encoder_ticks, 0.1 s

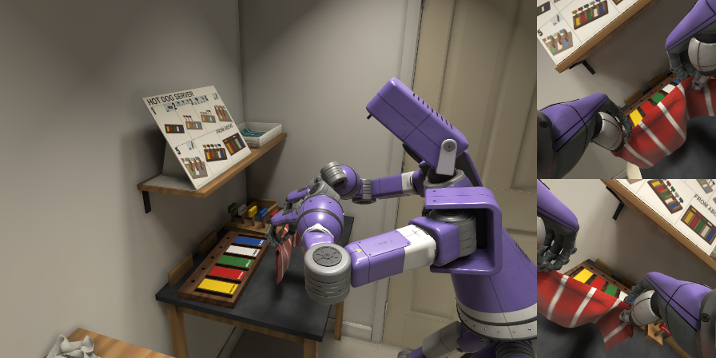R joints 87 25 -54 118 29 -104 60, 527 -39 241, 14 0 -99, 99 4 14, 0, tips 17 46 124, 21 61 125, 4 53 126, -13 52 122. L joints 105 47 -75 127 44 -91 77, 511 118 240, 14 1 -99, -99 -3 -14, 0, tips 18 -51 119, 21 -65 124, 4 -58 123, -13 -61 122. Torso joints 426. Base. Camera 162 988 792, 38 -86 -34, -92 -40 -2
3038,2331,1428,3396,2374,863,2735,0,17,46,124,21,61,125,4,53,126,-13,52,122,3248,2581,1191,3491,2545,1018,2918,0,18,-51,119,21,-65,124,4,-58,123,-13,-61,122,426,0,0,2048

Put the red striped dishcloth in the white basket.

3068,2349,1464,3410,2401,857,2705,0,17,64,116,21,53,122,4,45,122,-13,52,122,3285,2549,1218,3488,2563,981,2915,0,17,-55,117,21,-59,123,4,-56,123,-13,-61,122,425,0,0,2048
